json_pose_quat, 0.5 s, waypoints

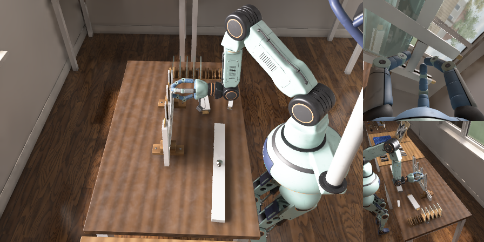R 482 -251 194, 100 0 0, 0 1 100, 23, tips 0 -38 148, 9 5 146, -9 5 147. Base. Camera 414 805 1097, 2 -69 -72, -100 -3 0
{"arm": {"position": [0.482, -0.251, 0.194], "rotation": [0.501, 0.497, 0.504, 0.498], "gripper": 0.023, "thumb": [0.000, -0.038, 0.148], "index": [0.009, 0.005, 0.146], "middle": [-0.009, 0.005, 0.147]}, "base": [0.000, 0.000, 0.000]}

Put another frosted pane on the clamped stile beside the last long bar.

{"arm": {"position": [0.480, -0.251, 0.171], "rotation": [0.501, 0.497, 0.504, 0.499], "gripper": 0.022, "thumb": [0.000, -0.037, 0.147], "middle": [-0.008, 0.005, 0.147]}}
